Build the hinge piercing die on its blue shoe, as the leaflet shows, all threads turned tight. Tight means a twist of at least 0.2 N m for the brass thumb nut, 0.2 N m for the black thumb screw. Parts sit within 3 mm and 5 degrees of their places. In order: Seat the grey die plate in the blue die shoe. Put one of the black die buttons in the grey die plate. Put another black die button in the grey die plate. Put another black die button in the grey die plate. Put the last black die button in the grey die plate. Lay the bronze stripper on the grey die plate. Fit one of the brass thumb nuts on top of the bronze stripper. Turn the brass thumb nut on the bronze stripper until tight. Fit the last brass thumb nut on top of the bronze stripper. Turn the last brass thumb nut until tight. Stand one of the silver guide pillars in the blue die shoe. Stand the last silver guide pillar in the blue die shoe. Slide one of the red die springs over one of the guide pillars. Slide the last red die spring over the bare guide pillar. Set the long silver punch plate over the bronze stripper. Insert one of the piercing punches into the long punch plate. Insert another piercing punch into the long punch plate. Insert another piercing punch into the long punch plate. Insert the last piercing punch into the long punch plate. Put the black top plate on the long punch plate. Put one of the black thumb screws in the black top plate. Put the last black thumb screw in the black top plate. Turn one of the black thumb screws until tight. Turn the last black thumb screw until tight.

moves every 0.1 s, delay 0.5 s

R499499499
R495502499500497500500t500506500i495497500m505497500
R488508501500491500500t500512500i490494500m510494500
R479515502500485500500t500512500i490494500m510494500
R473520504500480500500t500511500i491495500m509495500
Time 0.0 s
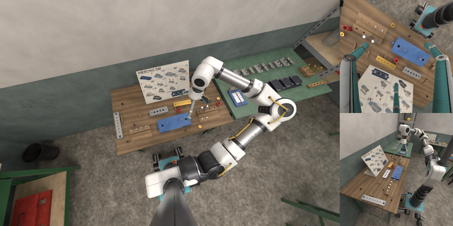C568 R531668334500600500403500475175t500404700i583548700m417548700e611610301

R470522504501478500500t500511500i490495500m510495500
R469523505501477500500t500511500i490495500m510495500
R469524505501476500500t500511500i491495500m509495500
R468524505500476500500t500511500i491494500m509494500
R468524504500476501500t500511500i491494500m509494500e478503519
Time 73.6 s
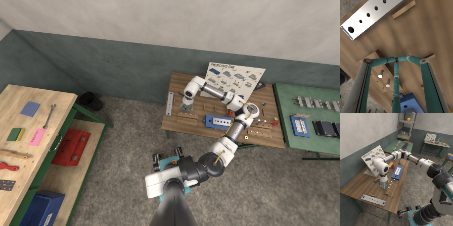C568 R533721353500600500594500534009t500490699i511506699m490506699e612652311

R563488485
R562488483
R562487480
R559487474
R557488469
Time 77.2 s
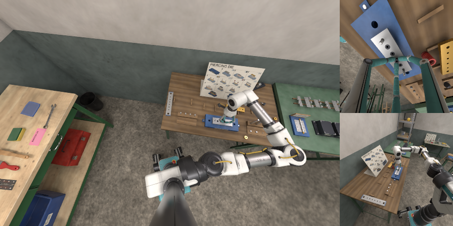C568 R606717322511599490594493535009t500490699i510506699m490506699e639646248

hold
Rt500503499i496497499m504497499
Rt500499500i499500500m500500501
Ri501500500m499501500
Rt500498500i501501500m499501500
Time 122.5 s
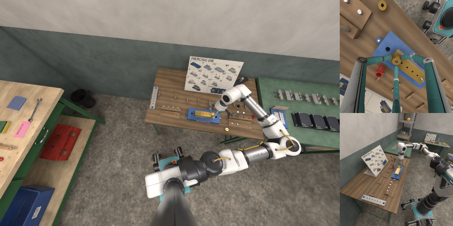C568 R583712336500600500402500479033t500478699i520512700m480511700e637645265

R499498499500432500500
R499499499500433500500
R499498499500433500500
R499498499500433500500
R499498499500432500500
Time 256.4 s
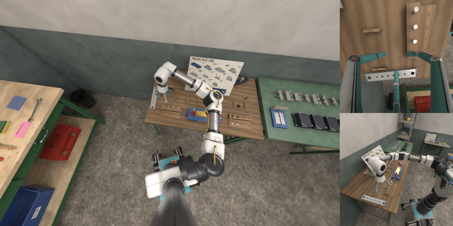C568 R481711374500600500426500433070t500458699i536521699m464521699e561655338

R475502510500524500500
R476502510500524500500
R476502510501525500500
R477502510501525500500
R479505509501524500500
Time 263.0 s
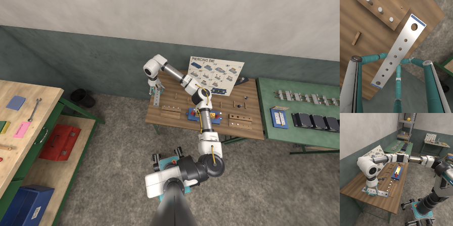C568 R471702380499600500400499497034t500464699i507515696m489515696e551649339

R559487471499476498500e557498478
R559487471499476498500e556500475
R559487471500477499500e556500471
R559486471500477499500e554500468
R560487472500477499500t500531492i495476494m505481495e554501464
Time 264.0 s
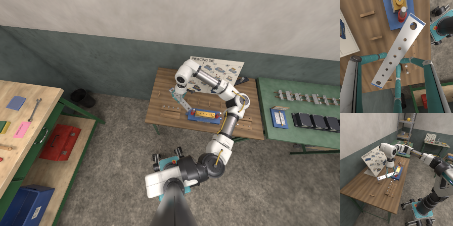C568 R519694358499600501424500434034t500463699i507513696m489513696e600644321

R558487471500476499500
R557489472500477498500
R551497475500479499500
R542507479500482499500i497475494m503481495
R527517485
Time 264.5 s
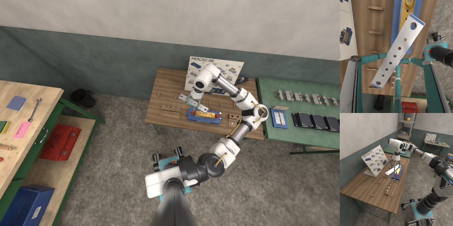C568 R546690345499600501455501411034t500463699i508513696m489513696e619645302

R514521492500494499500
R505515496i497476494m502481496
hold
hold
hold
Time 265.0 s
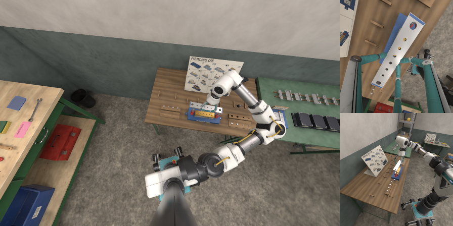C568 R565691337500600501480501402034t500462699i508513696m489513696e631646282

Ri498476495m501480496
hold
hold
R498495498501500500500
R498494499
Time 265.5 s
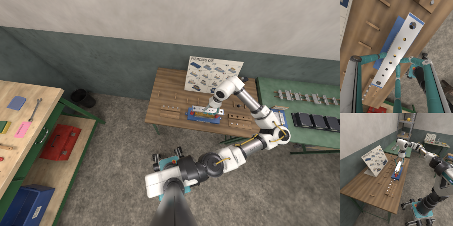C568 R567697335501600500483500401034t500462699i508513696m489513696e632647279

hold
R498494499
hold
hold
hold
R499496497
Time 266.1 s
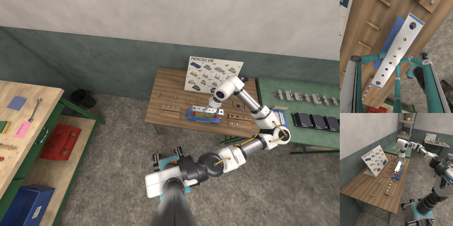C568 R567697335501600500483500401034t500462699i508512697m489512696e632647279

R499497497502500499500
R499498497
R499499498
R499500498
R499501499
R499501498
R499501498
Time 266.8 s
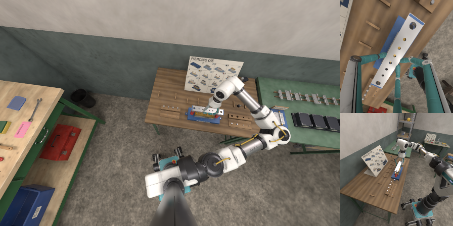C568 R567697335501600501484502401034t500462699i508512697m489512696e632647279

R498500498
hold
hold
hold
hold
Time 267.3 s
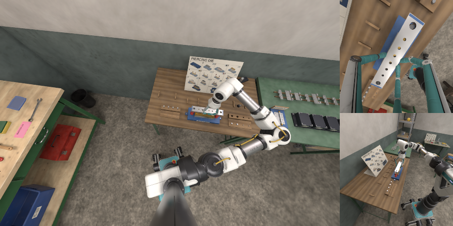C568 R567700335501600501483502401034t500462699i508512697m489512696e632647278

R499501498
R499508499
R499515498
R499517498
R499513498
R499507498
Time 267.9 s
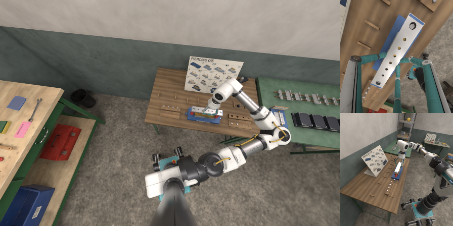C568 R567700335501600502483502401034t500462699i508512697m489512696e632647278

hold
R499500499500500500500t500525494i495488496m504492497
Rt500509498i500494499m500495499
R500499500t500499500i501500500m499500500
Rt500498500i502500500m498500500
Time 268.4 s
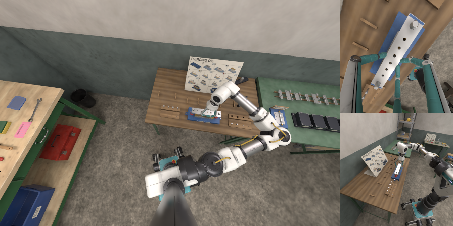C568 R567708335501600501483502401034t500462699i508512697m489512696e633648277

Rt500498500i502500500m498500500
Rt500498500i503500500m497500500
Rt500495500i509502501m491502501
Rt500495500i521505502m480506503
Rt500497500i527507502m477506503
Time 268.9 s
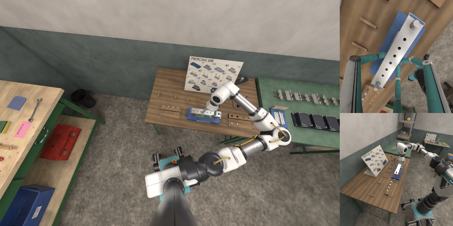C568 R567708336501600501484501401037t500460699i508514696m488514696e633648278

Rt500501500i517504502m487503502
Rt500503500i505501501m497500501
Rt500504500
R499499499t500504500i498499500
Rt500504500i499499500
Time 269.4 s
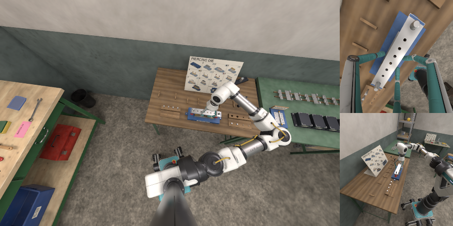C568 R568708336501600501483501401070t500454699i533520699m466520699e633648277

hold
hold
hold
R499488498
R498477499
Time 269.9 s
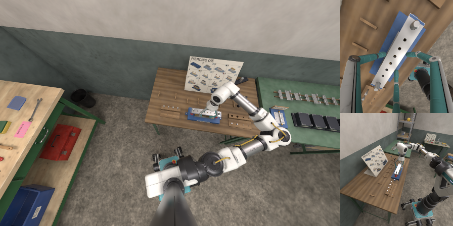C568 R568709336501600501483501401066t500461699i534520699m466519700e633648277

R491460501
R481451503t500502500i498499500m503499500
R464456508t500508500i493496500m507496500
R449470511t500512500i490494500m510494500
R439489514t500512500i490494500m510494500
R434503515t500512500i490494500m511494500e463500555
R433512515t500503500i496498499m504498499
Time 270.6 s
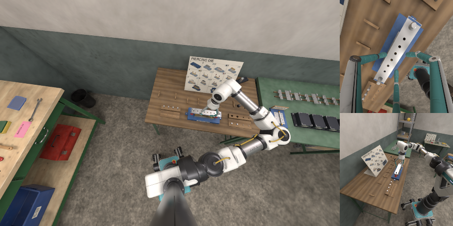C568 R565698337501600502483502401064t500461699i533519699m467519700e631647282

R434516514500500501500t500510497i486492496m514492496
R434518514t500503500i497498500m503498500
R434518514t500506499i494496499m507496499
R434518515t500513497i486492495m515491495
R434517515t500500501i499500500m501499500
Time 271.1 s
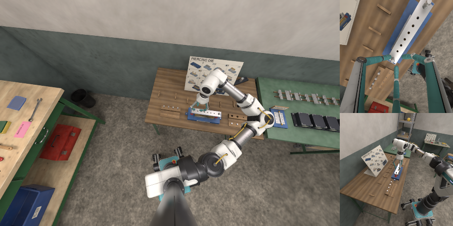C568 R542693343501600501483501401031t500478699i519511699m481511699e617647306

R434517515t500495502i506504503m493504503e449505532
R434517514500500501500i510506504m489507504
R435517514
R437516514
R447514512
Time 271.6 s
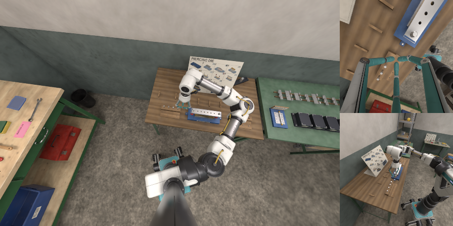C568 R512702350501600500484501401007t500488698i508505696m493504697e597650324

R460511509
R476506504
hold
hold
hold
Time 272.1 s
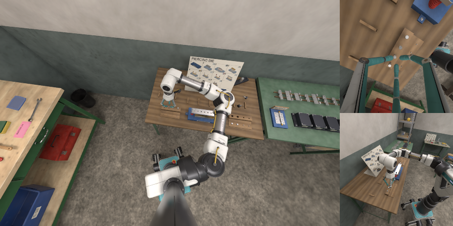C568 R488709357501600500484500401023t500482699i516509699m484509700e574652336

hold
R499505499
R499511499
R499515499
R499515499
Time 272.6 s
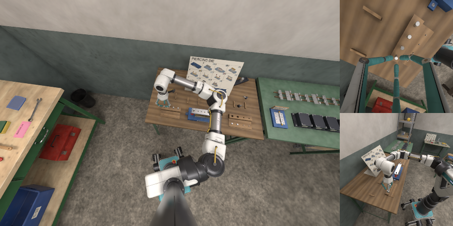C568 R484710358500600500483500401023t500482699i516509699m484509700e569653337

R499510499
hold
hold
Rt500502500i498499500m503498500
Rt500504500i496498500m504497500
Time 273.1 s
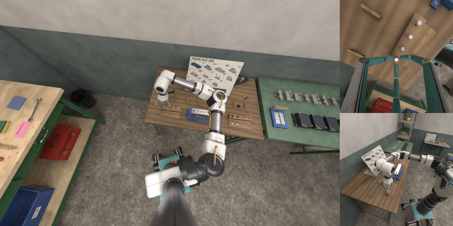C568 R484715358500600500484500401023t500482699i516509699m484509700e569655337

Rt500504500m504497500
Rt500504500i496498500m505498500
Rt500504500i496498500m505498500
Rt500504500i496498500m505498500
Rt500499500i499500500m501499500
Rt500504498i494496497m506496497
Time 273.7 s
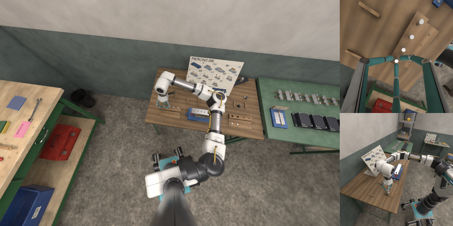C568 R484716358500600500484500401017t500485699i513508699m487507700e569655337

Rt500505498i493496497m507495497
Rt500506498i493496497
hold
hold
R499490499i494496498m507497497
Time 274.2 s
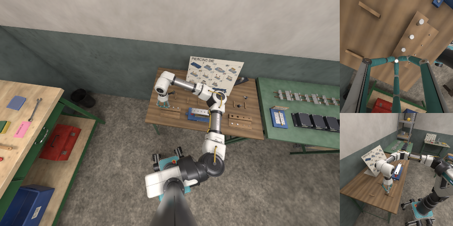C568 R484716358500600500484500401011t500487700i511506700m491505700e569655337

R500479499
R500466499
R503457498
R512450498e511469497
R526448499e522465493
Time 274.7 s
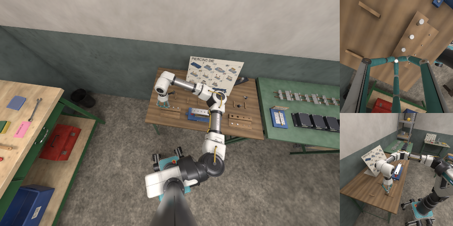C568 R484716358500600500484500401009t500489699i510506699m491505700e569655337

R543456499e537470487
R557471498e551479480
R565485499e559486474
R569493498e560492470
R569496498
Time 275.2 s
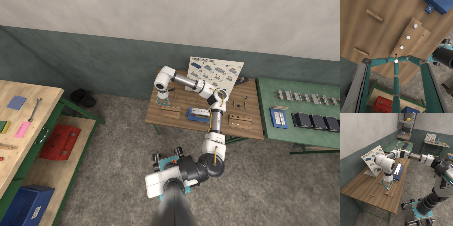C568 R486701358500600500484500401009t500489699i510506699m492505699e572645336

R569497497
R569497493
R568497487
R566497478
R563497471
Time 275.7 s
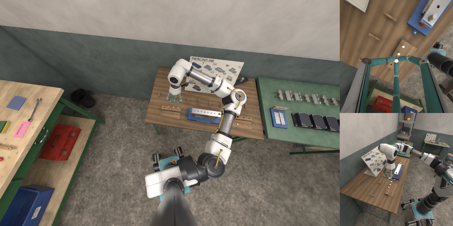C568 R513691357500600501483501401009t500489699i510506699m492505699e594639326

R559497465
R555498463
R543504469
R529509478i493495497
R514509488
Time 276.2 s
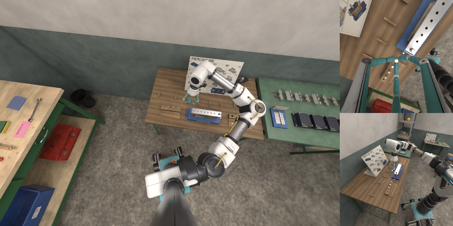C568 R539691353500600501483501401009t500489699i510506699m492505699e615642308

hold
hold
hold
R499500499500500499500
R499502499
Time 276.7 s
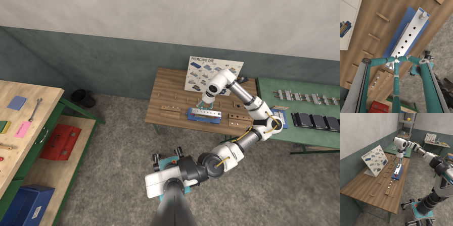C568 R558693340500600501484501401009t500489699i510505699m492505699e627645291

R499503499
R499503499
R499503499
R499503499
hold
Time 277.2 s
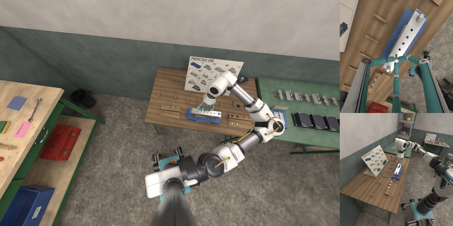C568 R558694340501600500484500401009t500489699i510505699m492505699e627645290

hold
hold
R499508498
R499516498
R499520498
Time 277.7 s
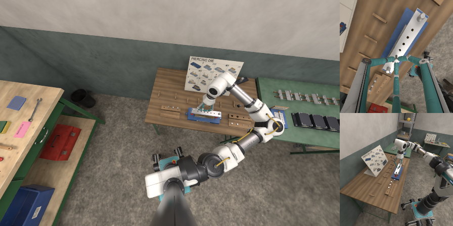C568 R558696340501600500484500401009t500489699i510505699m492505699e627645290

R499518499
R499513499
R499509499t500504499i495496498m505497498
Rt500501500i498499500m502499500
Rt500499500i501500500m499500500
Rt500499500i501501500m499501500
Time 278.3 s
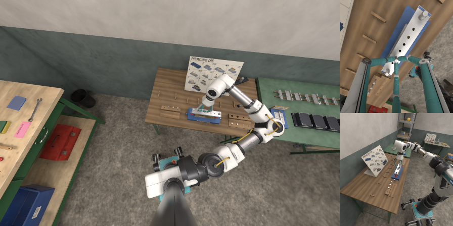C568 R558701340501600500484500401009t500489699i510505699m492505699e628647289

Rt500498500i502501500m498501500
Rt500498500i502501500m498501500
Rt500498500m497502500
Ri502501500m497502500
Rt500499500
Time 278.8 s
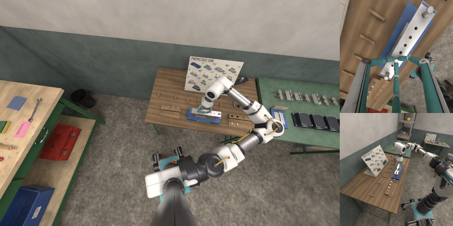C568 R558704340501600500484500401011t500487699i511506700m491505700e628647289

hold
Rt500499500
hold
hold
R499490499
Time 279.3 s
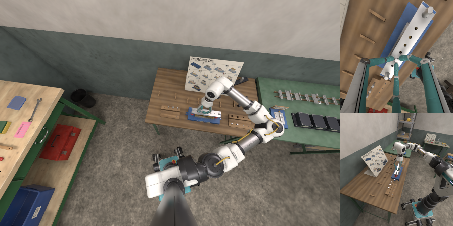C568 R558704340501600500484500401019t500484699i514508700m486508700e628647289

R496480499t500498500i502501500m498501500
R485468502500498500500e492491515
R471465506500495500500
R456475511500491500500
R445491513500488500500
R439504514500486500500
R437510515500486500500
R437511515500486500500
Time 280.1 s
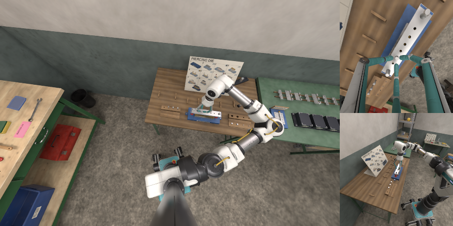C568 R554696341500600501485501401023t500482699i516509700m485509700e625644293

R438513515500487501500
R443521513501488501500
R451529511501490501500
R467532507501493501500
R482529503
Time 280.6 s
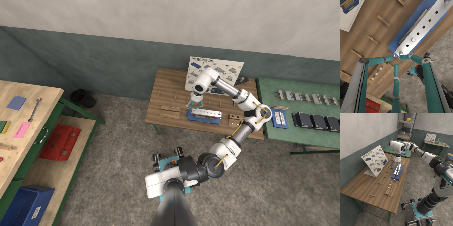C568 R534695347501600500502500400024t500482699i516509700m485509700e609642313

R494519500
hold
R499502499
Re502498498
hold
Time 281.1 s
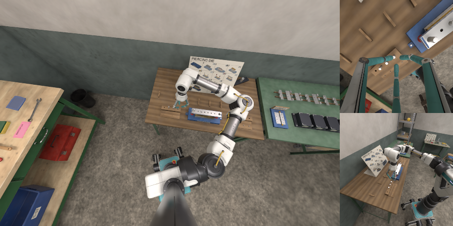C568 R514706352500600500517500401024t500482699i516509700m485509700e597646324

hold
hold
R499505499
R499511499
R499516498
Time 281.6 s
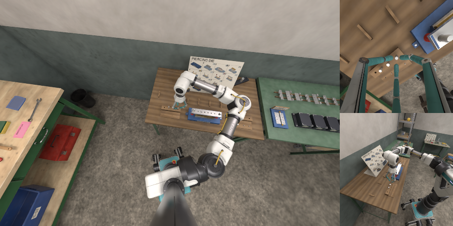C568 R513710353500600500518500402024t500482699i516509700m485509700e597647324

R500516498
R500511499
hold
hold
Rt500502500i497499500m503498500
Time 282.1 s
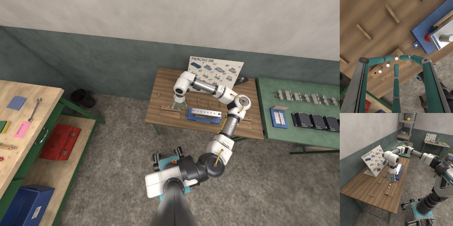C568 R513713353500600500518500402024t500482699i516509700m485509700e596648325

Rt500504500i495498500m505497500
Rt500504500i495497500
Rt500504501i495497500m505497500
Rt500504501i495497500m505497500
Rt500505500i495497500m505497500
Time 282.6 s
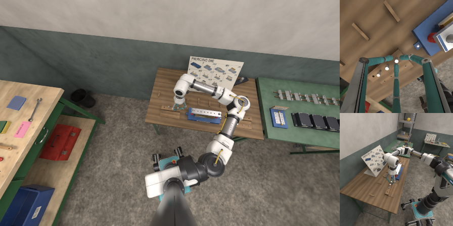C568 R513716353500600500518500402021t500483699i515508700m486508700e597649324

Rt500503498i496498498m504498498
Rt500506497i492495496m508495496
hold
hold
R499490498i493496497
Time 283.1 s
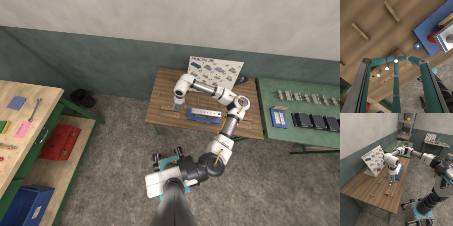C568 R513716353500600500518500402010t500488700i510505701m491505701e597649324

R499481498
R499470499500499500500
R501462499
R508453500
R517448500
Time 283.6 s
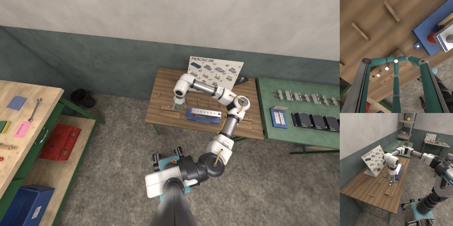C568 R513716353500600500517500402009t500488699i509505700m491505700e597649324

R533453500
R546462501e532487475
R557476501
R561485502
R563491499
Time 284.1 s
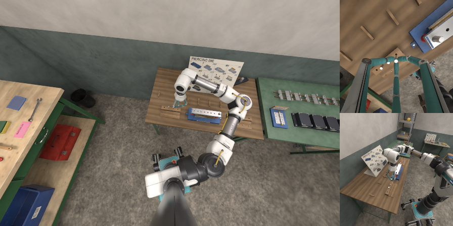C568 R515701353500600500518500402009t500488699i509505699m491505700e598644324

R563493494500501499500
R560493483
R556494473
R550497464500500500500
R544501462
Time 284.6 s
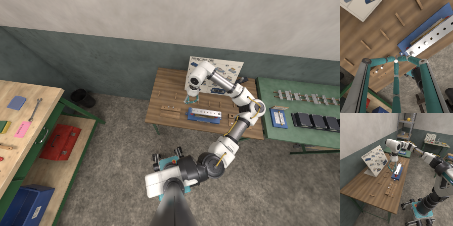C568 R540690354499600500518500402009t500488699i509505699m491505700e612641311

R531510469
R517516481
R506514492
R501508497
hold
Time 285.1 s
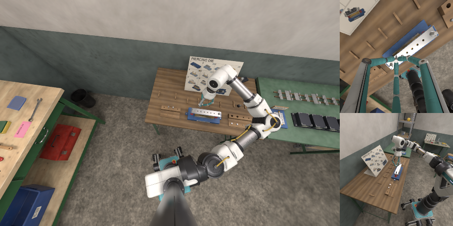C568 R560689344499600501518501402009t500488699i509505699m491505700e627644291

hold
hold
R499500499501500500500
R499502499
R499503499
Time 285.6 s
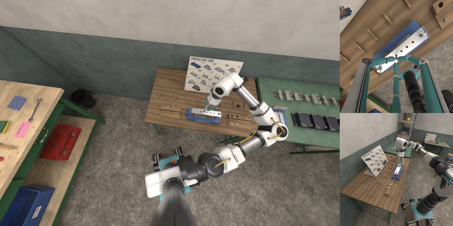C568 R565694339499600500518500402009t500488699i509505699m491505700e630646284

R499503499501500501500
R499503499
R499503498
R499502498
R499501498
hold
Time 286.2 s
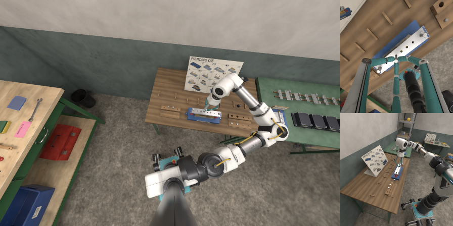C568 R565695339499600501518501402009t500488699i509505699m491505700e631646284

hold
hold
R499508499
R499516499
R499520499
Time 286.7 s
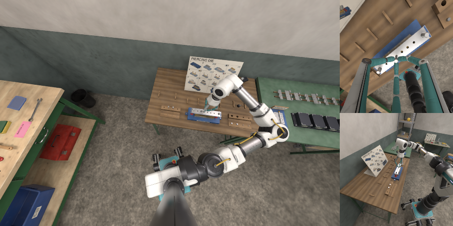C568 R565696339499600502518502402009t500488699i509505699m491505700e631646283

R499517499
R499513499
R499508499t500504499i495497498m506497498
R499504499t500501499i498499499m502499499
Rt500499500i501500500m499500500
Rt500499500i501501500m499501500
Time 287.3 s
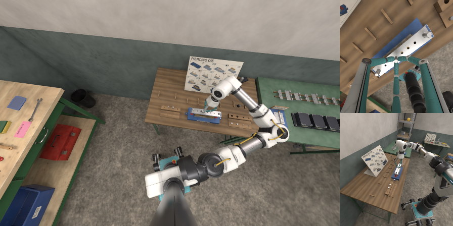C568 R565702339499600502518502402009t500488699i509505699m491505700e632647281

Rt500498500i502501500m498501500
Rt500497500i502501500m498501500
Rt500497500i503502500m497502500
Rt500499500m497502500
hold
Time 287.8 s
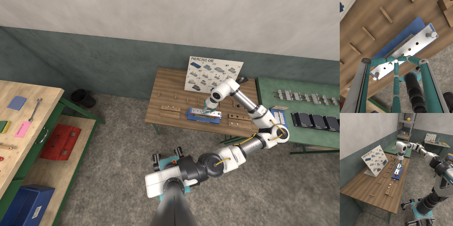C568 R565705339498600502518502402011t500487699i510506700m490506700e632647281

hold
hold
R499488499
R495477499t500498500i502501500m498501500
R482466503
